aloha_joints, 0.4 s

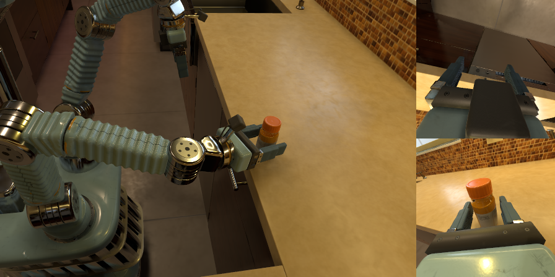R joints 84 -9 69 99 81 33 83, 607 -286 963, 93 34 -14, 34 -94 0, 60. L joints -15 17 32 64 -29 105 -140, 443 88 942, 17 -5 -98, -4 100 -6, 94. Torso joints 243. Camera 345 -772 1441, 17 71 -68, 98 -17 7
[-0.266, 0.301, 0.557, 1.112, -0.501, 1.838, -2.439, 1.00, 1.472, -0.157, 1.203, 1.722, 1.411, 0.581, 1.441, 0.64, 0.243]

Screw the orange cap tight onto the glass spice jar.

[-0.266, 0.301, 0.557, 1.113, -0.501, 1.838, -2.439, 1.00, 1.379, -0.314, 0.915, 1.804, 1.509, 0.797, 1.426, 1.00, 0.243]
